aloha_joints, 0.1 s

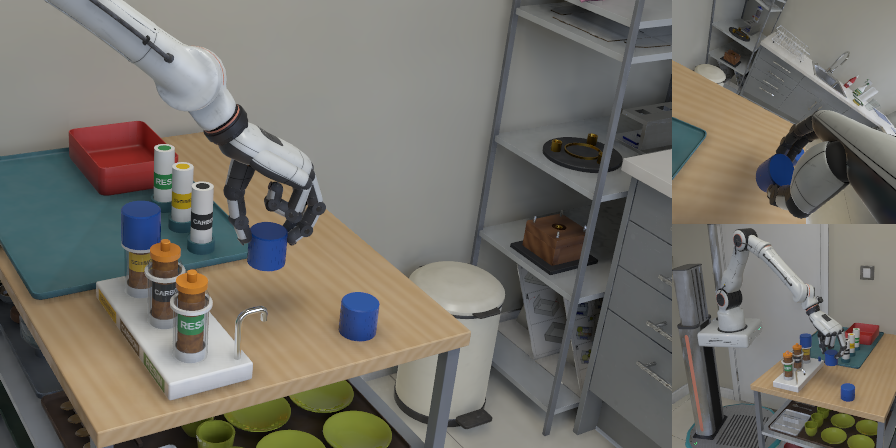R joints 29 23 105 1 18 -10, 644 -295 151, -1 1 -100, 89 -46 -1, 49, tips 21 31 176, 34 102 178, 9 102 178, -14 61 79, -31 59 72. Torso joints 556. Base. Camera -385 -1318 915, 67 58 -46, 68 -73 8
[0.510, 0.405, 1.830, 0.009, 0.315, -0.181, 0.36, 0.021, 0.031, 0.176, 0.034, 0.102, 0.178, 0.009, 0.102, 0.178, -0.014, 0.061, 0.079, -0.031, 0.059, 0.072, 0.556, 0.000, 0.000, 0.000]

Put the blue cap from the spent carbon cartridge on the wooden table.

[0.472, 0.477, 1.782, -0.324, 0.282, 0.251, 0.25, 0.023, 0.066, 0.166, 0.032, 0.084, 0.174, 0.008, 0.084, 0.172, -0.015, 0.062, 0.079, -0.030, 0.059, 0.073, 0.556, 0.000, 0.000, 0.000]
